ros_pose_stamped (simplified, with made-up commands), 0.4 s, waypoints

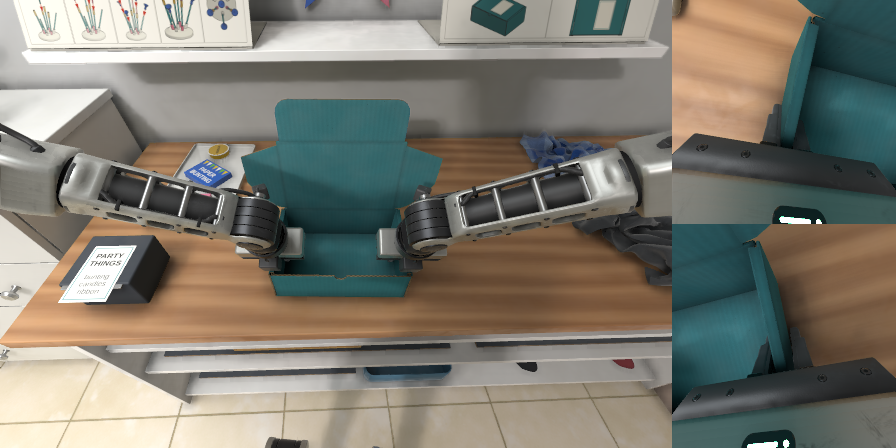R 465 -98 22, 40 3 -91, 6 -100 -1, 19. L 450 141 22, 40 3 -92, 6 -100 0, 9. Base. Head 4 48. Camera 116 6 497, 67 5 -74, 7 -100 0
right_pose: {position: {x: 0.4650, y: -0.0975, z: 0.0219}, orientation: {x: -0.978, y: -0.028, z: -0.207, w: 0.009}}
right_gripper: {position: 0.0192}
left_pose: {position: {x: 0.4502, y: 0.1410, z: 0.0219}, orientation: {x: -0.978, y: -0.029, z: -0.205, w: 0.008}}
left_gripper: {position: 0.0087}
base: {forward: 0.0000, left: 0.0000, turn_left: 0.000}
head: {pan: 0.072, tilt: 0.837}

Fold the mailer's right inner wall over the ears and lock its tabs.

right_pose: {position: {x: 0.4676, y: -0.0985, z: 0.0024}, orientation: {x: -0.977, y: -0.024, z: -0.214, w: 0.004}}
right_gripper: {position: 0.0132}
left_pose: {position: {x: 0.4527, y: 0.1411, z: 0.0214}, orientation: {x: -0.975, y: -0.025, z: -0.221, w: 0.008}}
left_gripper: {position: 0.0060}
base: {forward: 0.0000, left: 0.0001, turn_left: 0.000}
